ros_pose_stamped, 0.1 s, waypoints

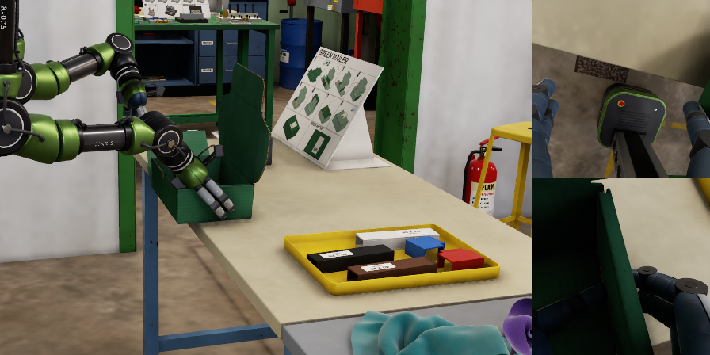R 504 -109 817, 62 -28 -73, -15 -96 23, 3, tips 0 -19 126, 12 2 131, -12 1 131. L 407 322 879, 13 -15 -98, 17 -97 17, 126, tips 0 75 145, 12 -74 147, -12 -74 147. Base. Camera -15 -1802 1384, 32 91 -26, 94 -33 3
right_pose: {position: {x: 0.5044, y: -0.1094, z: 0.8167}, orientation: {x: 0.930, y: -0.032, z: 0.339, w: 0.137}}
right_gripper: {position: 0.0030}
right_thumb: {thumb_x: 0.0000, thumb_y: -0.0190, thumb_z: 0.1265}
right_index: {index_x: 0.0115, index_y: 0.0016, index_z: 0.1314}
right_middle: {middle_x: -0.0115, middle_y: 0.0006, middle_z: 0.1308}
left_pose: {position: {x: 0.4071, y: 0.3219, z: 0.8794}, orientation: {x: 0.991, y: 0.093, z: 0.060, w: 0.080}}
left_gripper: {position: 0.1261}
left_thumb: {thumb_x: 0.0000, thumb_y: 0.0755, thumb_z: 0.1452}
left_index: {index_x: 0.0115, index_y: -0.0740, index_z: 0.1467}
left_middle: {middle_x: -0.0115, middle_y: -0.0741, middle_z: 0.1468}
base: {forward: 0.0000, left: 0.0000, turn_left: 0.000}

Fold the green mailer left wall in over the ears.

right_pose: {position: {x: 0.5046, y: -0.1096, z: 0.8168}, orientation: {x: 0.927, y: -0.031, z: 0.346, w: 0.142}}
right_gripper: {position: 0.0000}
right_thumb: {thumb_x: 0.0000, thumb_y: -0.0075, thumb_z: 0.1209}
right_index: {index_x: 0.0115, index_y: -0.0092, index_z: 0.1239}
right_middle: {middle_x: -0.0115, middle_y: -0.0098, middle_z: 0.1234}
left_pose: {position: {x: 0.4088, y: 0.3211, z: 0.8802}, orientation: {x: 0.991, y: 0.093, z: 0.059, w: 0.082}}
left_gripper: {position: 0.1258}
left_thumb: {thumb_x: 0.0000, thumb_y: 0.0758, thumb_z: 0.1447}
left_index: {index_x: 0.0115, index_y: -0.0733, index_z: 0.1469}
left_middle: {middle_x: -0.0115, middle_y: -0.0733, middle_z: 0.1471}
base: {forward: 0.0000, left: -0.0008, turn_left: 0.000}
